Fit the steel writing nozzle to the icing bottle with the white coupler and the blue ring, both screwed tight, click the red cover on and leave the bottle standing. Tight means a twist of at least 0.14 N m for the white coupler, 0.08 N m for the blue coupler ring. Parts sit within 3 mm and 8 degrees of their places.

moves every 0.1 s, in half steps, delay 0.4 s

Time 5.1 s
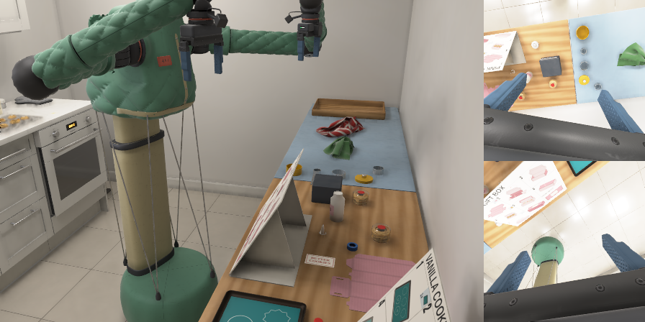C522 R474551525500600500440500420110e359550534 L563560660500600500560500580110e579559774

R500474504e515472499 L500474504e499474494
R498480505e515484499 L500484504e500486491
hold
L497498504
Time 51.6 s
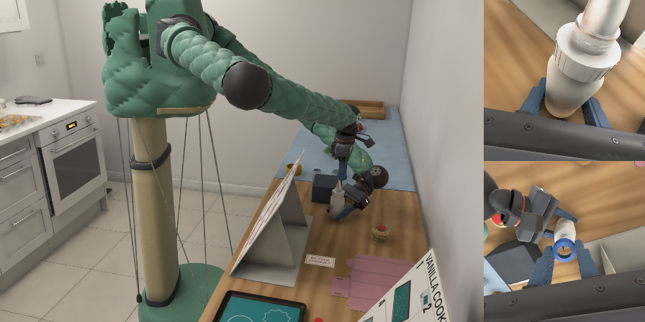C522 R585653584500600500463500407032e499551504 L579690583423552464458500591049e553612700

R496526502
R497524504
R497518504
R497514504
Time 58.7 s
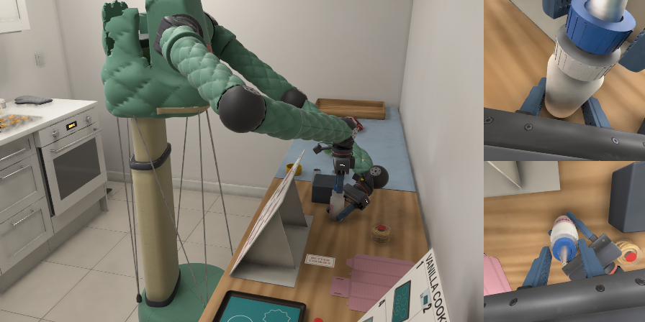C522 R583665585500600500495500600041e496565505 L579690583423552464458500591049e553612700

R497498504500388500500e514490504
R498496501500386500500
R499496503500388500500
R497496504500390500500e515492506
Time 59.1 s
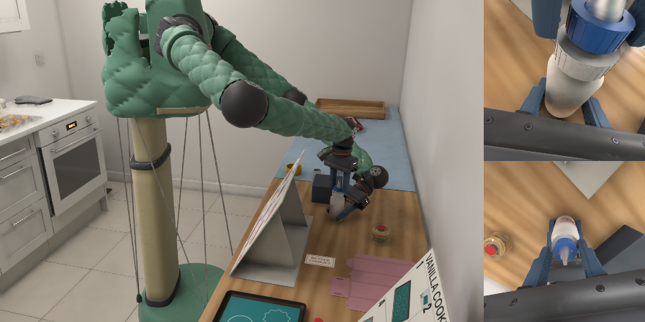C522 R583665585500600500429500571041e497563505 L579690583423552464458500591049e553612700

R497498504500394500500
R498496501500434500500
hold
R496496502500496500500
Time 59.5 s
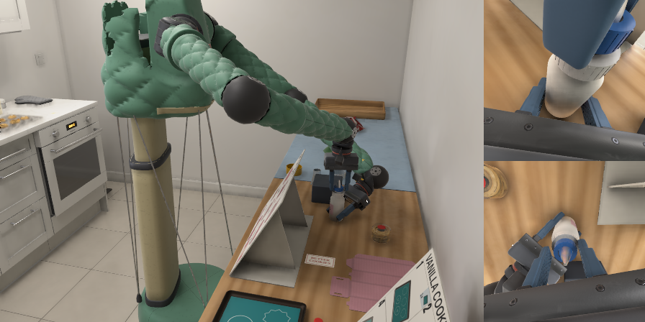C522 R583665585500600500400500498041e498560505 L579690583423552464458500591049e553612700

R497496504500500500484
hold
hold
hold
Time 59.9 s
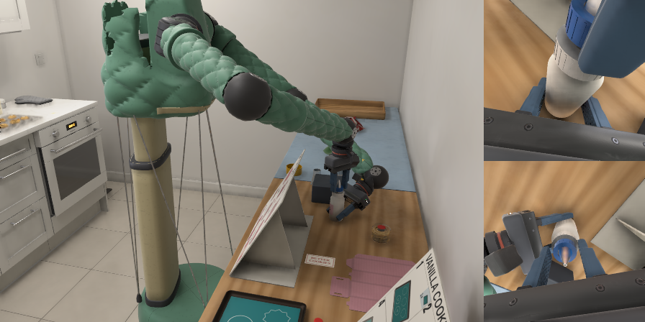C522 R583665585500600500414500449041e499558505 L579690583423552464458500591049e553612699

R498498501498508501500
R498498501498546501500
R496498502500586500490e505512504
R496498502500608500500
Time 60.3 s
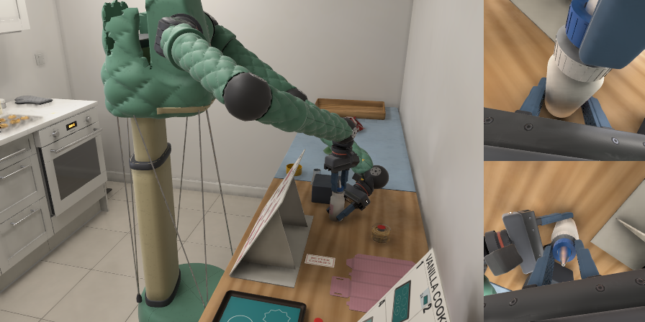C522 R583665585500600500414500449032e499559505 L579690583423552464458500591049e553612699

R499496503500612500500
R499496503500616500500
R497498504500612500500e502514504
R496498502500612500500
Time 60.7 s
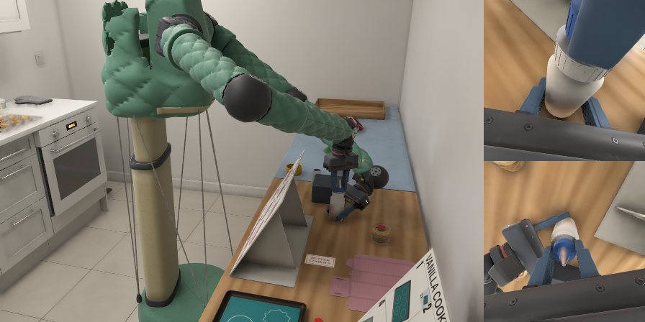C522 R583665585500600500402500479032e499559505 L579690583422552464458500591049e553612699

R497498504500612500500
R497498504500614500500
R499498503500610500500e503516505
R499498503500612500500
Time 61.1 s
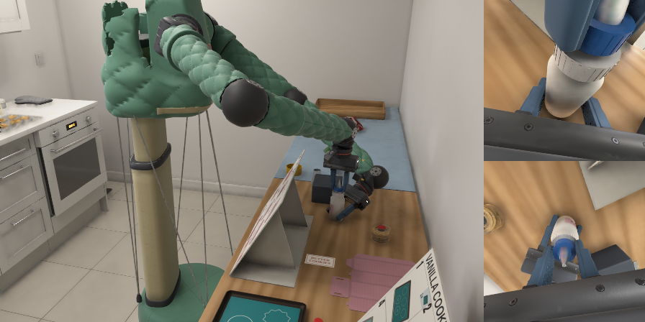C522 R583665585500600500418500557032e497562505 L579690583422552465458499591049e553612699

R499496503502612499500
R496498502502614499500e500518504
R497498504502612499500 L496494505497500499500
R499498503500614500500
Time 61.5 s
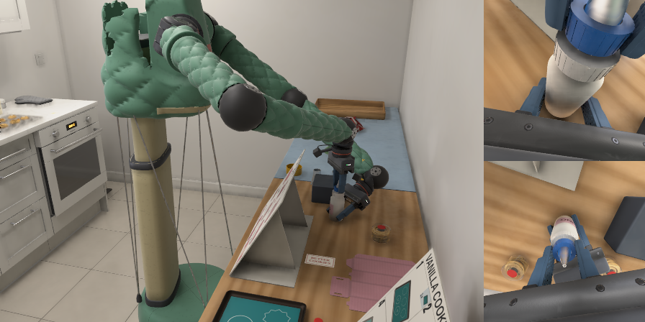C522 R583665585500600500496500600032e496566505 L579690583422552465458499591049e553611699

R499498503499614498500 L497494504
R498498501499614498500e500516504
R498498501499610498500
R498496501500610500500
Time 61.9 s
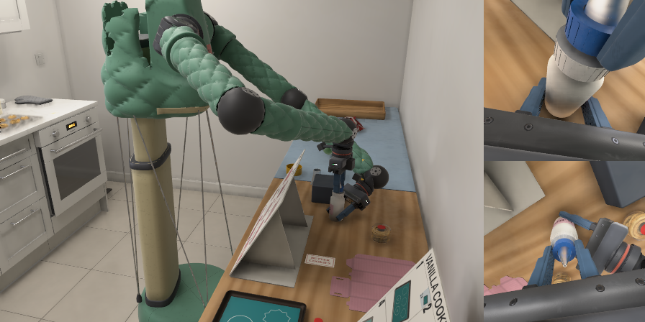C522 R583665585499600500563500578032e495568505 L579690583423553465458499591049e553612700

R499498503500606500500
R498498501499566498500e506510506
R498498501499524498500
R498496501
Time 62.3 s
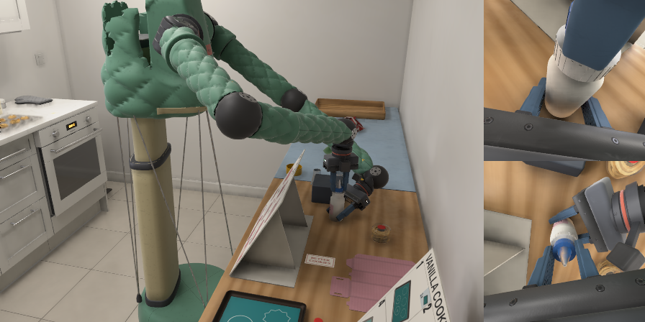C522 R583665585500600500600500507032e493571505 L579690583423553464458500591049e553612700

R498496501500500500500
hold
hold
R498498501500500500510
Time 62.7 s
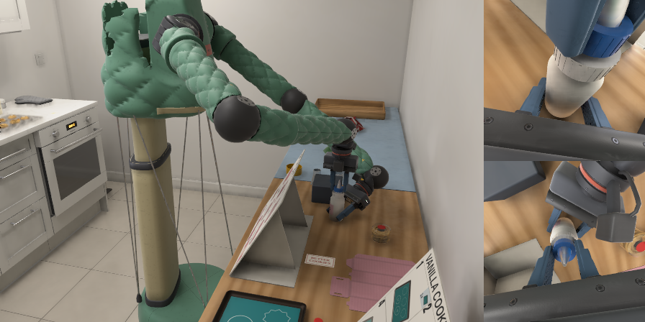C522 R583665585500600500590500457032e492573505 L579690583423552464458500591049e553612699

hold
hold
R497496504
R497496504499492498500
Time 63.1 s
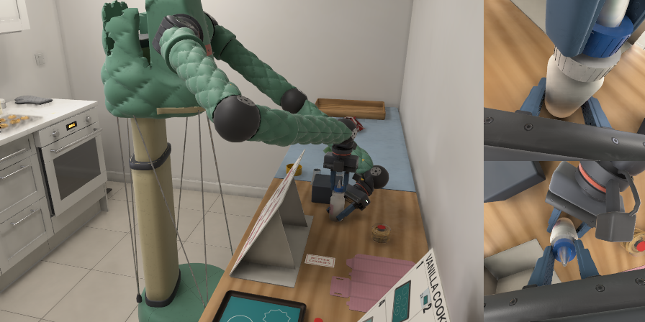C522 R583665585500600500590500457032e492573505 L579690583423552464458500591049e553612699

R497496504499454498500
R496496502500412500500
R497496504500392500500
R499496503500386500500e518486504
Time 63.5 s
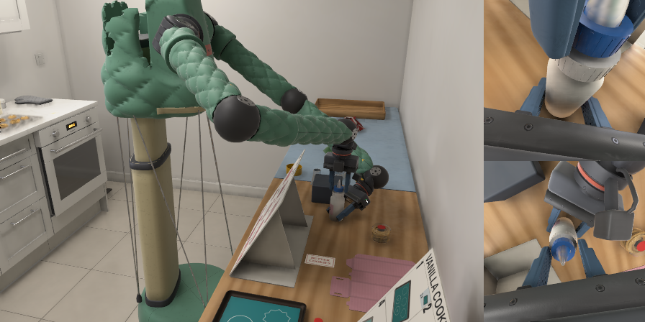C522 R583665585500600500590500457042e492573505 L579690583423552464458500591049e553612700

R499496503500388500500
R498496501500390500500
R496496502500386500500
R496496502499386498500e516488505
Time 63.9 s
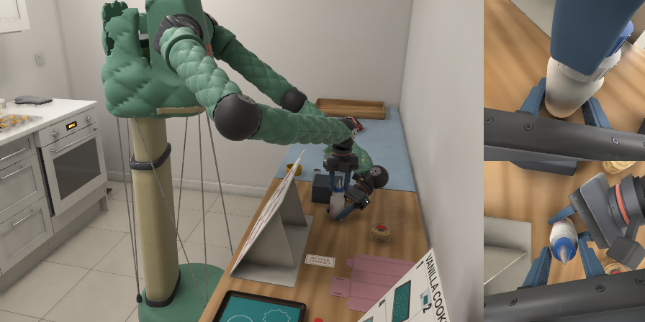C522 R583665585500600500598500519042e493572505 L579690583423552464458500591049e553612700

R497496504499386498500
R499496503500388500500
R499496503500388500500
R498496501500388500500e516488505
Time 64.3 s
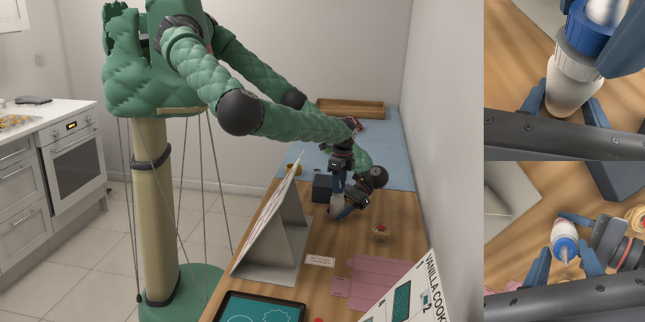C522 R583665585500600500544500590042e495567505 L579690583423552464458500591049e553612700

R496498502500388500500
R499496503500388500500
R497496504500386500500
R497496504500388500500e516488505
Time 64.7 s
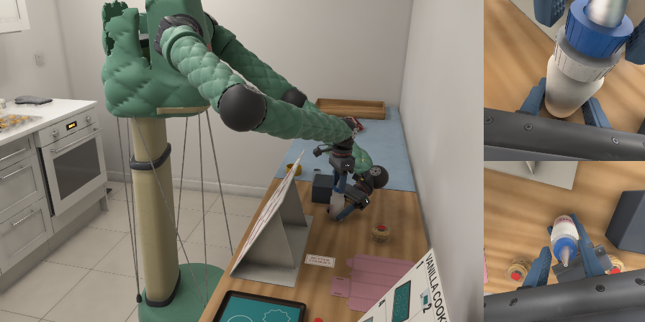C522 R583665585500600500474500596042e496566505 L579690583423552464458500591049e553612700

R496496502500386500500
R499496503500386500500
R499496503500388500500e515492506
R496498502500388500500
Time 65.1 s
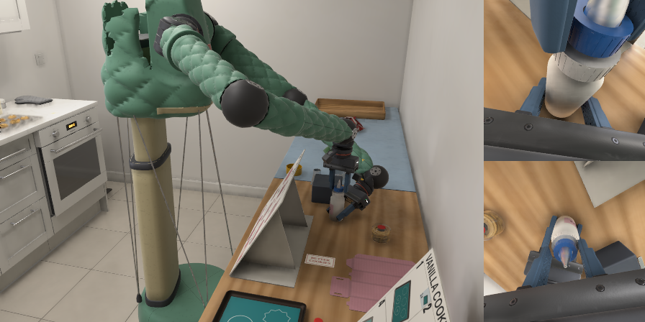C522 R583665585500600500412500547042e497563505 L579690583423552464458500591049e553612700

R498496501500386500500
R496496502500394500500e517490507
R497496504500432500500
R499496503500474500500
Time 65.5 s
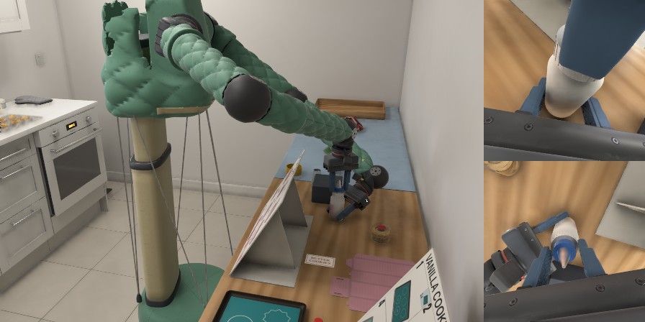C522 R583665585500600500409500458042e499559505 L579690583423552464458500591049e553612700

hold
R496496502500500500484
hold
hold
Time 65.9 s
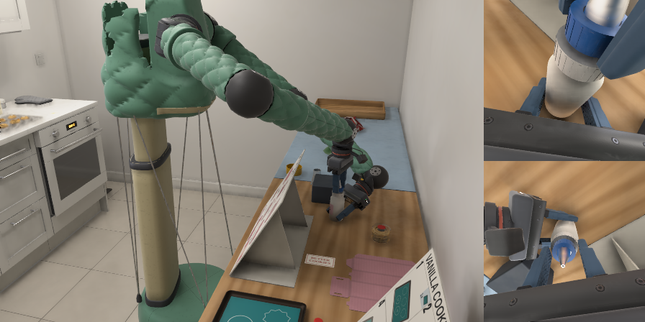C522 R583665585500600500441500419042e500557505 L579690583423552464458500591049e553612700

hold
R499496503500508500500
R499496503500544500500
R499498503498582501490
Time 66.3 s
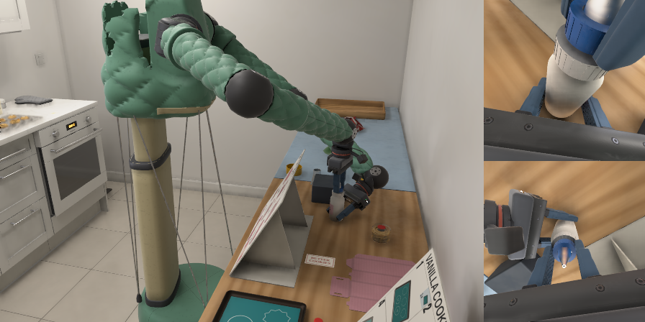C522 R583665585500600500442500419032e500557505 L579690583423552464458500591049e553612700

R496498502500602500500
R496498502499606498500e502514504
R496498502499608498500
R500496504500610500500
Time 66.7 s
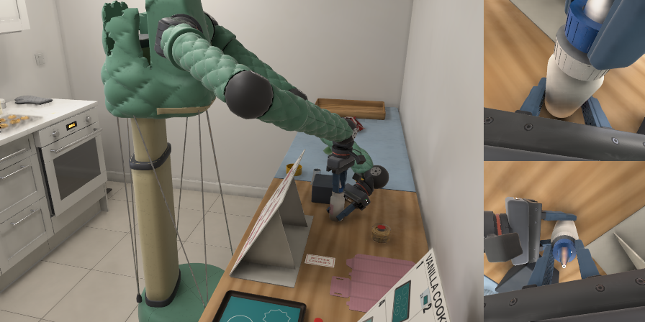C522 R583665585500600500426500433032e500557505 L579690583422552464458500591049e553612700

R499498503500606500500
R499498503500606500500e503516505
R499498503500606500500
R499498503500608500500
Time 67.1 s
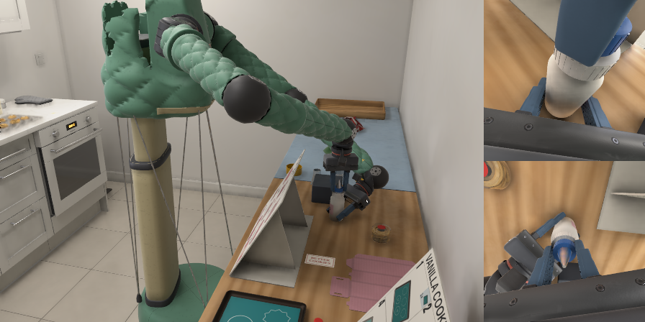C522 R583665585500600500401500515032e498561505 L579690583422552464458500591049e553612700

R497498504499608498500e503518505
R499498503499608498500
R499498503502608499500
R499498503502606499500e500518504
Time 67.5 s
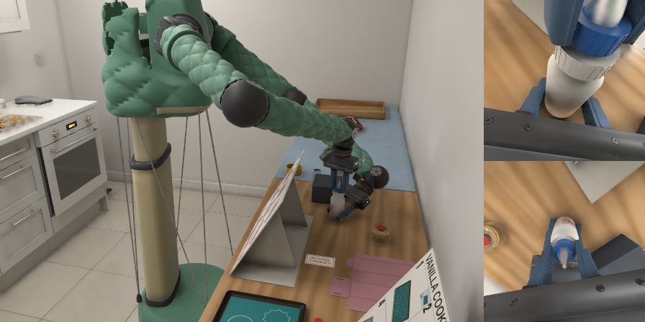C522 R583665585499600500433500574032e497563505 L579690583422552464458500591049e553611699

R499498503500608500500
R499498503500608500500
R499498503499608498500e500516504
R499498503499610498500
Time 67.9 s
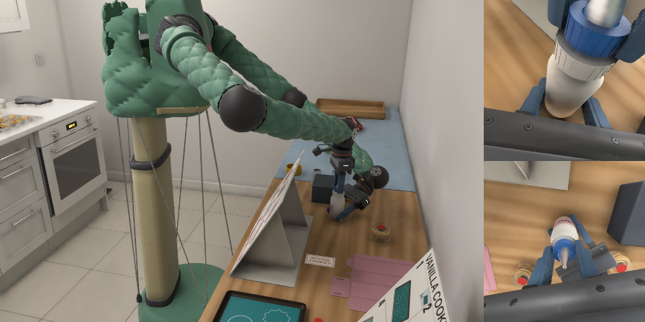C522 R583666585499600500504500600032e496566505 L579690583422552465458499591049e553612699

R501496502501610497500
R500498500501608497500e497518504
R498498501502608499500
R497498504500602500500
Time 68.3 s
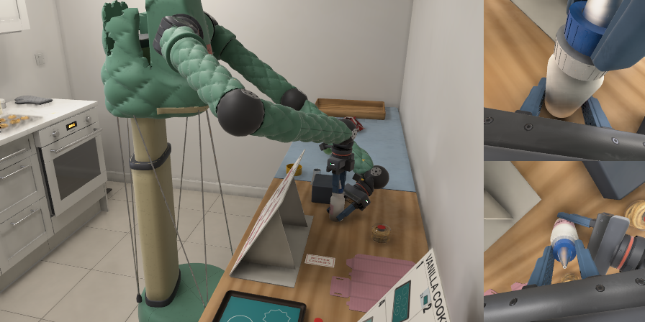C522 R583666585499600500574501568032e495569505 L579690583422552465458500591049e553612699

R497498504500568500500
hold
R499498503
R499498503499500498500
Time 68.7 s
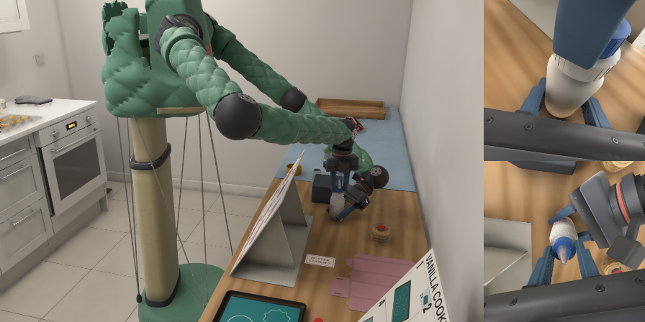C522 R583666585499600500600501497033e493571505 L579690583422552465459500591049e553611699

hold
hold
R499496503499516498500
R499496503499528498500
R499498503499524498500
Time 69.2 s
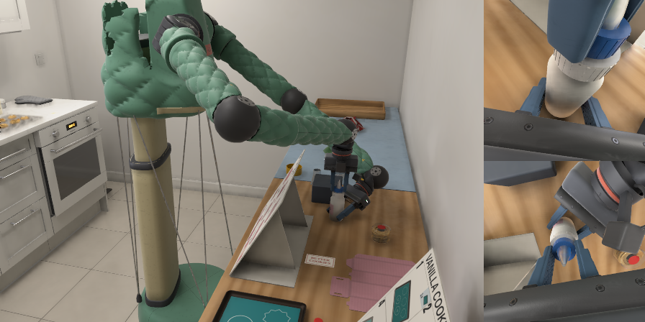C522 R583666585499600500597501477031e492573505 L579690583423552464458500591049e553612699

Re509502504
hold
hold
R499498503500504500514
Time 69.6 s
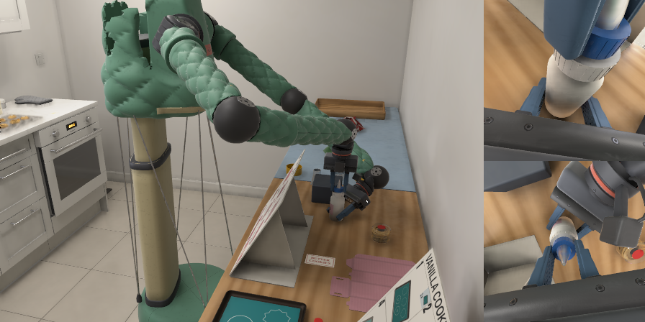C522 R583666585500600500594500466032e492574506 L579690583422552465459500591049e553611699

hold
hold
R496496502
R496494502
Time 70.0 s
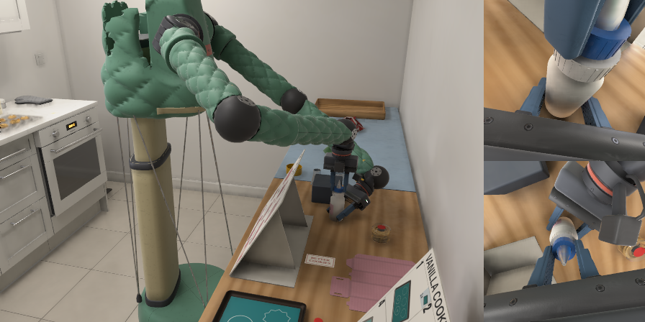C522 R583666585500600500594500465032e492573505 L579690583422552465459500591049e553612699

R496484502
R497468504
R498442501500496500500
R496424493500490500497
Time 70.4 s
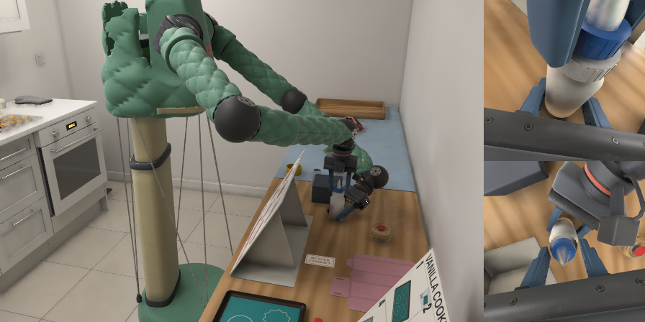C522 R583666585500600500593500463046e492573505 L579690583423552464458500591049e553612700

R485432460500480500500
R474460427500472500500
R467488406500470500500e441464471
R467506402500470500500
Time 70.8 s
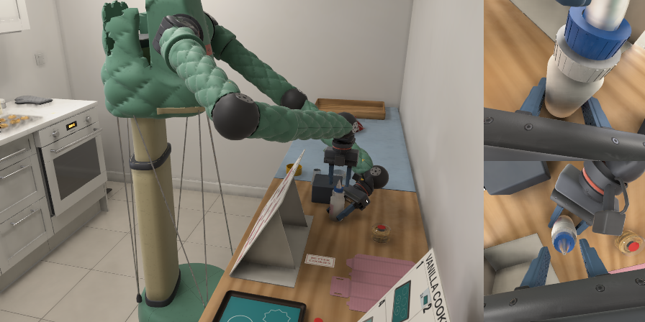C522 R583658585500600500594500465046e492571504 L579690583423552464458500591049e553612700

R467514402500470500500 L497494504
R467516402500470500500
R467516402500470500500
R467516402500470500500
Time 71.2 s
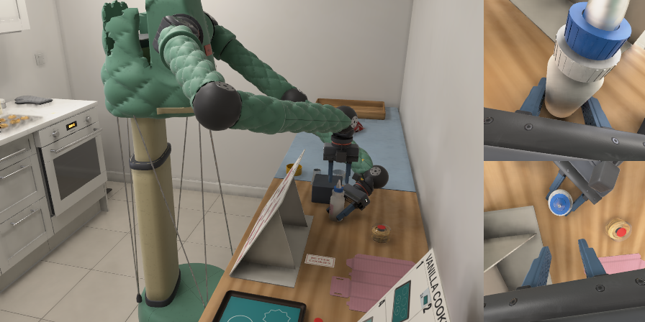C522 R577652566500600500599500487043e477561497 L579690583423552464458500591049e553612700

R467514404499470498500
R466514400499468498500
R466514403500470500500
R467514402500470500500
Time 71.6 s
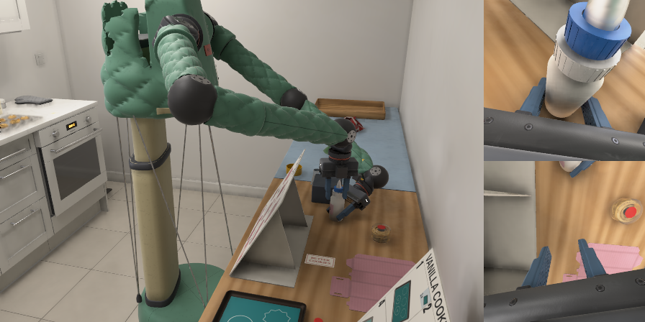C522 R572656547500600501600500507043e467557494 L579690583423552464458500591049e553612700

R467514402498470501500
R467516402498470501500
R466516400499470498500
R466514400499470498500
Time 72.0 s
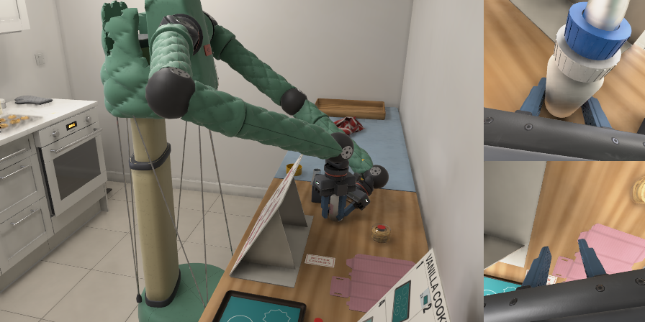C522 R564660523500600501595500532043e453551491 L579690583423552464458500591049e553612700

R466514400500470500500
R468514403500468500500
R466514400499468498500
R465514401497470499500
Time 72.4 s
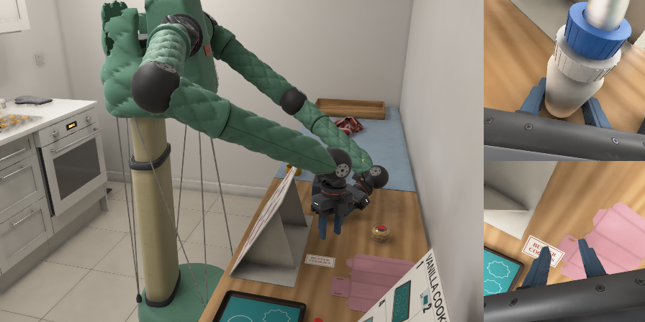C522 R558664501500600500586500552043e446548490 L579690583423552464458500591049e553612700

R466514400498470501500
R467516404500470500500
R468522403499470498500
R470526411499474498500e530520502
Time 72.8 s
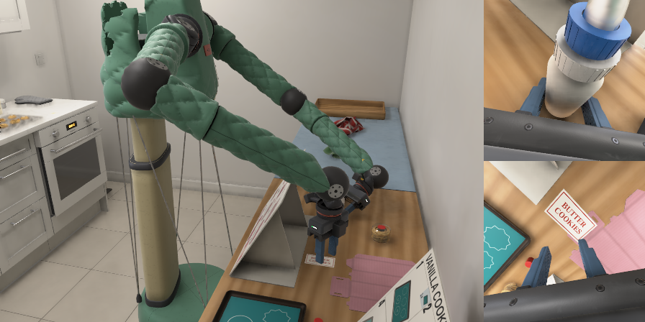C522 R552667483500600501573499568043e443547490 L579690583423552464458500591049e553612700

R475532432498482501500
R486530453
R488530474
R494520489
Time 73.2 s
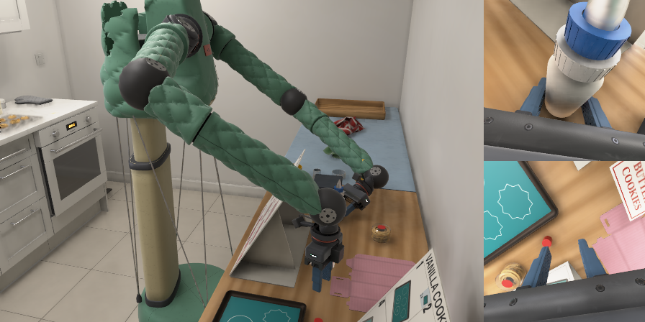C522 R545674459500600501555499583043e442547490 L579690583423552464458500591049e553612700

hold
R497500504
hold
hold
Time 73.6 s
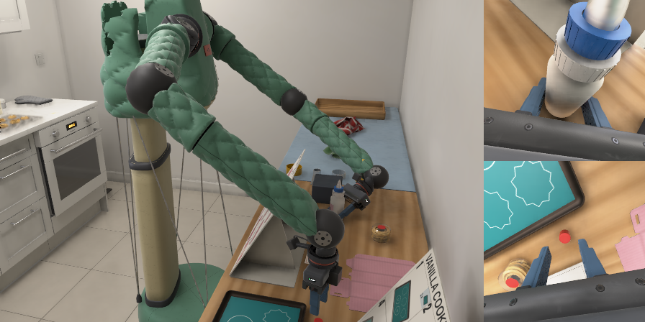C522 R543680452499600500553500585043e445550490 L579690583423552464458500591049e553612700

hold
hold
hold
R499494503
hold
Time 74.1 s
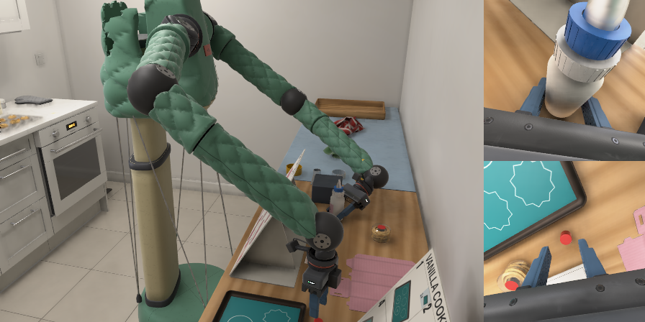C522 R543681452500600500553500585043e446550490 L579690583423552464458500591049e553612700

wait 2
R499506503
R499516503
R500530504
R501536502
R499538503
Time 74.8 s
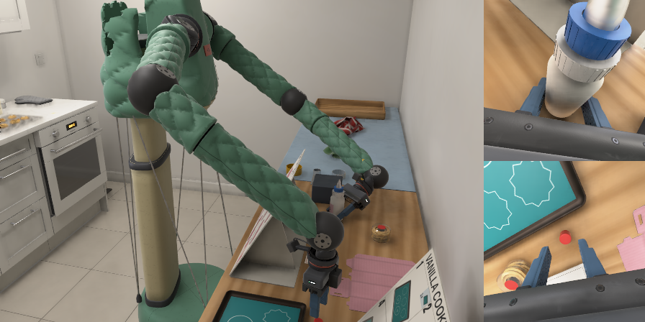C522 R543681452500600500553500585043e446550490 L579690583423552464458500591049e553612700

R497532504
R496520502499498498500
R497510504
R497502504500500500500
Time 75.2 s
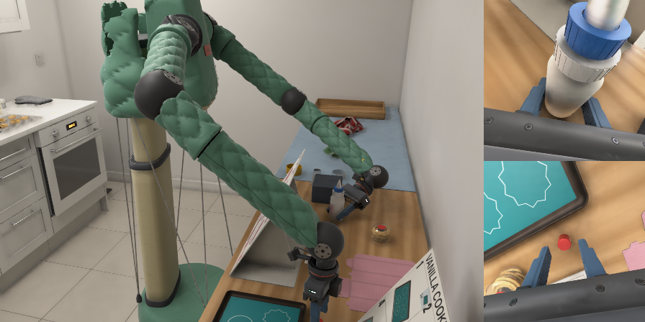C522 R544688452500600500553500585043e449554491 L579690583423552464458500591049e553612700

hold
hold
R498496501500500500472
hold
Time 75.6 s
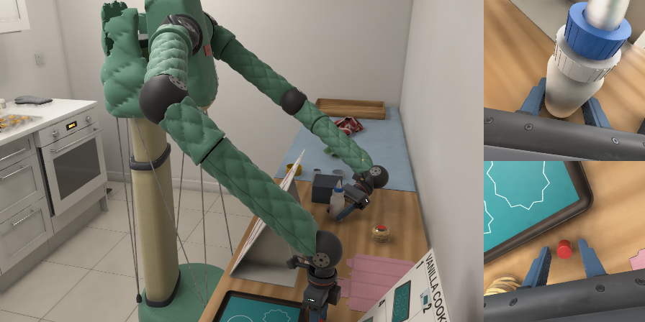C522 R544693452500600500552500586043e451556491 L579690583423552464458500591049e553612700

hold
hold
hold
hold
hold
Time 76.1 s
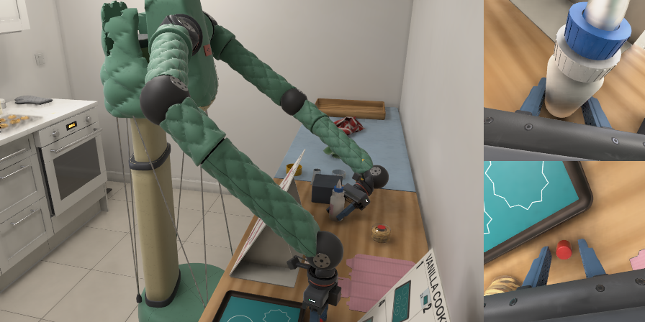C522 R544693452500600501552500585032e452557491 L579690583423552464458500591049e553612700

R497494504500500500490
hold
hold
R498496501
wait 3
R497482504
R498464505
R501438515
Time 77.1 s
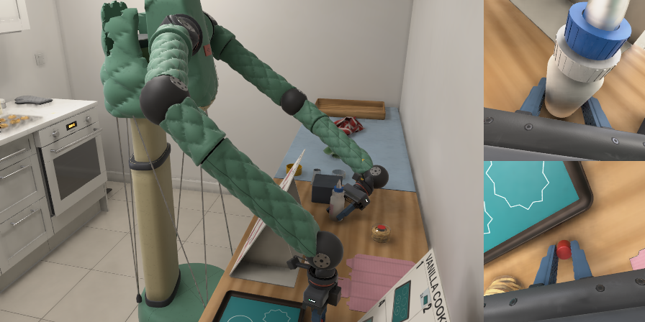C522 R544693452500600501552500585021e452557491 L579690583423552464458500591049e553612700

R506422533
R514418556
R522428579500500500500
R527442597
R531454604
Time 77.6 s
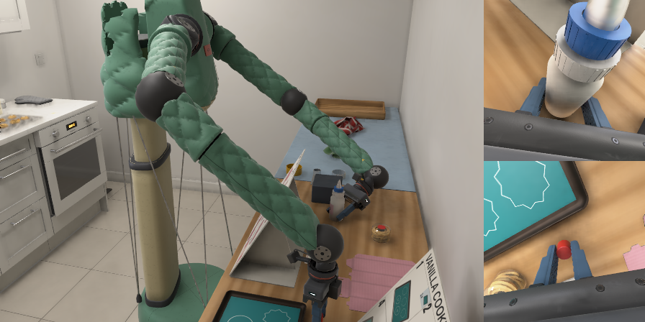C522 R544687454500600500552500585021e448553491 L579690583423552464458500591049e553612700

R529466605
R530470606
R531472613
R530474611
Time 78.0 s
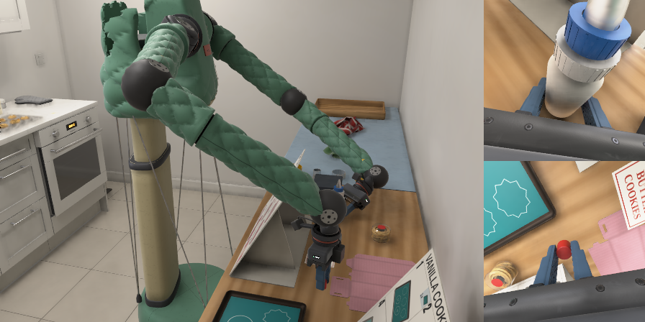C522 R549671471500600500552500585021e443547490 L579690583423552464458500591049e553612700

R528474607e545514503
R531472608e543516504
R532472610e549524506
R529476612e554526507
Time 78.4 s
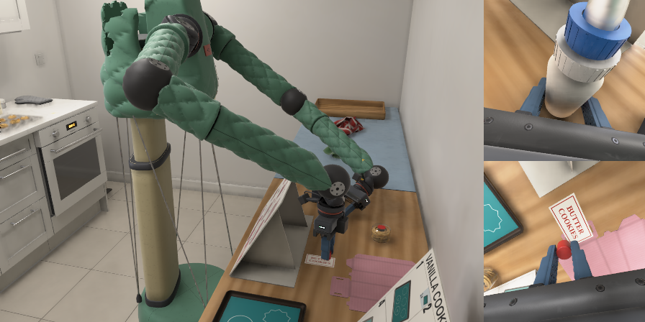C522 R555666491500600500552500585021e444547490 L579690583423552464458500591049e553612700

R528474607
R531474608
R530474611500500500500
R530474611
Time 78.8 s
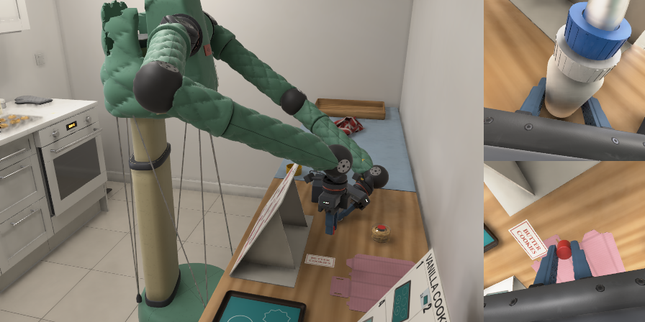C522 R562661513500600500552500585021e450549490 L579690583423552464458500591049e553612700

R530474611
R529474609
R531474608e578526522
R529474609e582524526
